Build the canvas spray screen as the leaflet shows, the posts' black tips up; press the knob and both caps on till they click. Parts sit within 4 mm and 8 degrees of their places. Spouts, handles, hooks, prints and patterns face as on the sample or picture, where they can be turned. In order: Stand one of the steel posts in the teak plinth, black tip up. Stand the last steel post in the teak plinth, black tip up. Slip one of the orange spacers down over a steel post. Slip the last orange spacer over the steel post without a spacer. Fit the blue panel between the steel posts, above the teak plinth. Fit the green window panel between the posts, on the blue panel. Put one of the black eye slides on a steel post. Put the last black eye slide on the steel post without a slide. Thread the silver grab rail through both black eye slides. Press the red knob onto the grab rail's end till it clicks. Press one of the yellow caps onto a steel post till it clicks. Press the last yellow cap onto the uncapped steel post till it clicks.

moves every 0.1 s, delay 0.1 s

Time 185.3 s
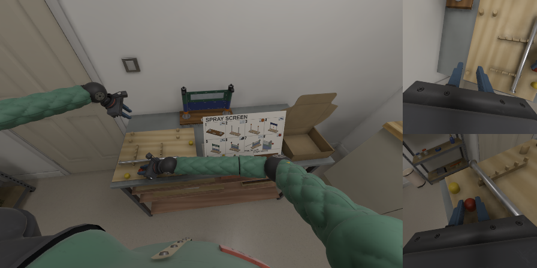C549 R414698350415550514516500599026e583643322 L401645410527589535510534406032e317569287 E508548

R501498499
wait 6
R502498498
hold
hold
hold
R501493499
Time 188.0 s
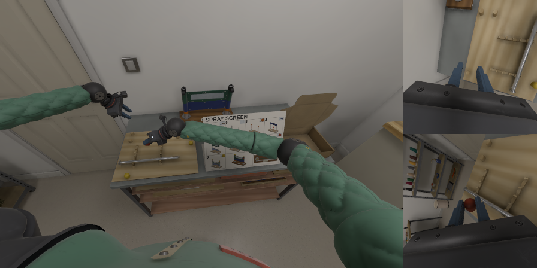C549 R430658372422562508554559561026e594628331 L401645410527589535510534406032e317569287 E508548

R517472521484512498500
R517472521485512498500e500485509
R517472522485512498500e500483510
R517473521485512498500
R517474522484512498500
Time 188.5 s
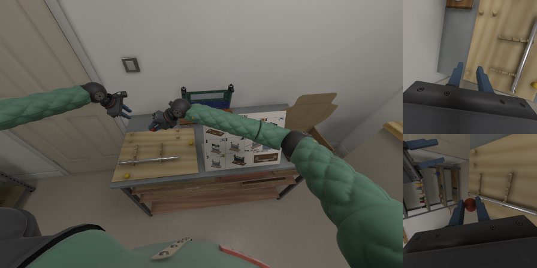C549 R439643384426568506566570526026e597619335 L401645410527589535510534406032e317569287 E508548

R518473524485513497500 L501498497
R518475524485513497500 L503501490
R519475524485513497500 L505506481
R520477524485513498500 L508512466
R520478525486514497500 L512516454
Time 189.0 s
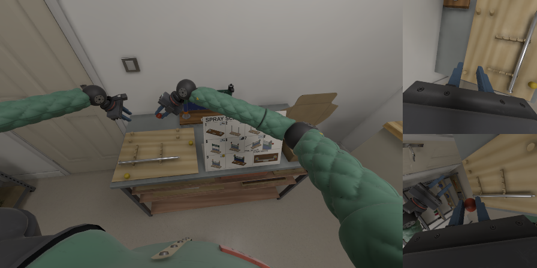C549 R447632396430572504572570494026e599612338 L402647405527589535510534407032e316569285 E508548

R521480526486514497500 L513521446
R520481526486513497500 L513522447
R521483529486514497500 L513526446
R521486529486514497500 L513528449
R522488530486515497500 L512533450
